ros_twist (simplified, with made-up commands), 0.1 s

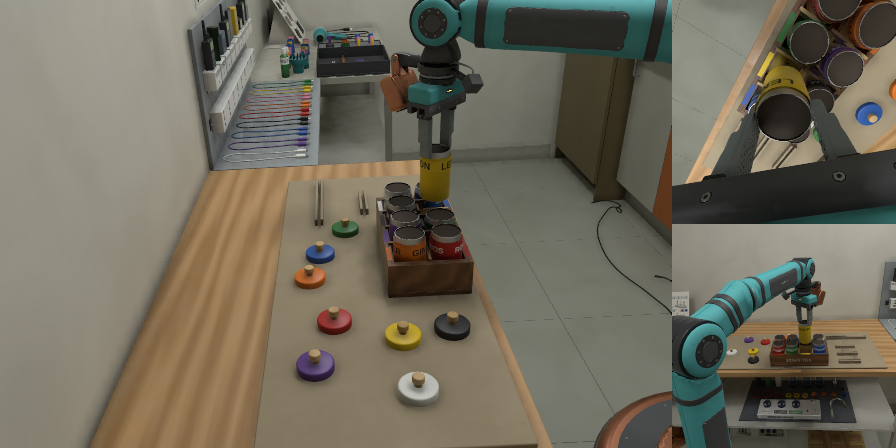R 652 -71 1071, 0 -1 -100, 45 89 0, 51. Camera 497 961 1466, 29 -84 -47, -95 -30 -5

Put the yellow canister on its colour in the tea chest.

twist: {linear: {x: 0.001, y: 0.000, z: -0.074}, angular: {x: 0.00, y: 0.00, z: 0.00}}
gripper: {position: 0.041}
